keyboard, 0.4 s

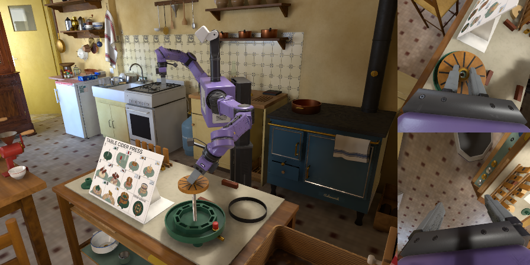R -251 372 1927, 0 100 0, 11 0 -99, 94. L -44 548 966, -53 82 21, 36 -1 93, 25. Base. Camera 794, -1 35 94, 100 4 0

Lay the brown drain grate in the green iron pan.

L> f14 s1 x10
